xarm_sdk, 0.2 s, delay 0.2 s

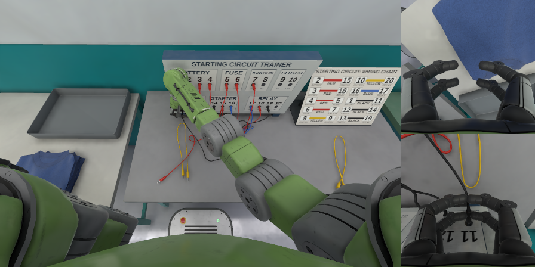R 611 97 905, 10 0 -100, 0 100 0, 0, tips 18 -8 132, 18 6 129, -18 11 132, -18 -10 132. L 252 643 976, 6 -4 -100, 45 89 -1, 33, tips 19 25 131, 18 -24 131, -18 -24 131, -18 24 131. Base. Head 0 60. Camera 99 3 1593, 50 0 -87, 0 -100 0
right.set_servo_cartesian([610.5, 96.7, 904.6, 179.9, 5.5, -180.0])
right.set_gripper_position(0)
right.move_thumb(18.5, -7.7, 131.6)
right.move_index(18.4, 5.6, 129.1)
right.move_middle(-18.4, 11.0, 131.9)
right.move_ring(-18.4, -10.4, 131.6)
left.set_servo_cartesian([251.6, 643.4, 976.1, -179.7, 4.3, 153.2])
left.set_gripper_position(223)
left.move_thumb(18.8, 24.8, 130.8)
left.move_index(18.4, -24.4, 130.8)
left.move_middle(-18.4, -24.3, 130.7)
left.move_ring(-18.4, 24.2, 130.6)
base.move(0.0, 0.0, 0.0)
head.move(0.1, 60.0)

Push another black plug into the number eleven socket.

right.set_servo_cartesian([625.3, 96.8, 905.8, 179.8, 5.6, -180.0])
right.move_thumb(18.4, 11.1, 115.9)
right.move_index(18.4, -19.0, 109.0)
right.move_middle(-18.4, -18.8, 107.5)
right.move_ring(-18.4, 18.5, 108.0)
left.set_servo_cartesian([251.2, 643.4, 976.3, -179.7, 4.3, 153.2])
left.set_gripper_position(222)
left.move_index(18.4, -23.9, 130.7)
left.move_middle(-18.4, -24.0, 130.5)
left.move_ring(-18.4, 23.8, 131.0)
base.move(0.1, 0.1, 0.0)
